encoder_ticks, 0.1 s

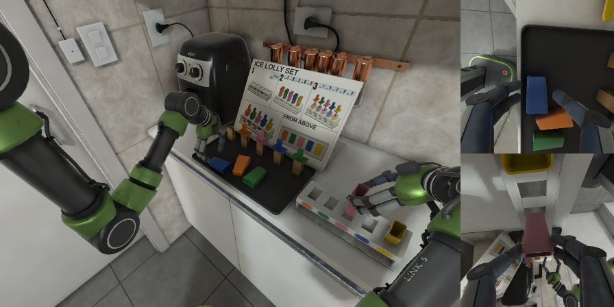R joints -2 22 96 -142 78 10, 613 -50 1060, -14 62 -77, -98 -22 0, 41, tips 0 -29 145, 12 29 147, -12 30 146. L joints 26 -3 124 9 -82 167, 448 382 981, 0 1 -100, 98 19 0, 49, tips 0 33 145, 12 -33 147, -12 -32 147. Torso joints 698. Base. Camera 218 -169 1489, 36 66 -66, 83 -54 -9
2028,2294,3144,433,2940,2162,41,0,-29,145,12,29,147,-12,30,146,2345,2011,3458,2155,1120,3947,49,0,33,145,12,-33,147,-12,-32,147,698,0,0,2048

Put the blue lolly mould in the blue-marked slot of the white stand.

2029,2287,3119,441,2920,2137,26,0,-19,143,12,21,145,-12,21,145,2348,1992,3419,2159,1177,3935,49,0,34,145,12,-34,147,-12,-32,147,698,0,0,2048
